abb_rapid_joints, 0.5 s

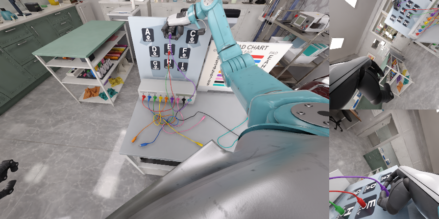R joints 69 44 -14 63 76 -76 -59, 646 -417 375, 48 2 -88, 59 74 34, 3, tips 16 34 106, 18 57 107, 7 46 62. L joints -9 21 29 128 63 -61 -45, 429 338 182, 55 -6 -83, -71 50 -50, 13, tips 18 -27 107, 17 -67 108, 7 -43 74. Torso joints 349. Base. Head -33 52. Camera 117 -41 598, 51 -34 -79, -55 -84 0
T_ROB_R: MoveAbsJ [69.4,43.7,-13.7,63.2,75.7,-76.1,-58.6], vmax, fine, tool0;
T_ROB_R: g_MoveTo 2.7;
T_ROB_R: Set_thumb [16.4,34.0,106.3];
T_ROB_R: Set_index [18.5,57.4,107.2];
T_ROB_R: Set_middle [6.5,45.8,61.7];
T_ROB_L: MoveAbsJ [-8.9,20.5,29.1,128.0,63.3,-60.7,-45.4], vmax, fine, tool0;
T_ROB_L: g_MoveTo 12.6;
T_ROB_L: Set_thumb [17.9,-27.4,106.7];
T_ROB_L: Set_index [17.2,-66.8,107.8];
T_ROB_L: Set_middle [6.7,-43.2,73.6];
Set_torso [348.7];
Set_base [0.0,0.0,0.0];
Set_head [-33.3,52.0];

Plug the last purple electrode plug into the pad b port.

T_ROB_R: MoveAbsJ [70.4,42.9,-14.2,61.4,75.2,-75.8,-59.4], vmax, fine, tool0;
T_ROB_R: g_MoveTo 0.0;
T_ROB_R: Set_thumb [17.9,44.9,101.3];
T_ROB_R: Set_index [21.5,45.4,99.1];
T_ROB_R: Set_middle [6.5,44.8,62.7];
T_ROB_L: MoveAbsJ [-8.8,20.6,29.1,127.9,63.4,-60.7,-45.5], vmax, fine, tool0;
T_ROB_L: g_MoveTo 12.5;
T_ROB_L: Set_thumb [17.8,-27.5,106.7];
T_ROB_L: Set_index [17.0,-66.6,107.8];
T_ROB_L: Set_middle [6.7,-43.2,73.7];
Set_base [0.0,-0.1,0.0];
Set_head [-33.2,52.0];
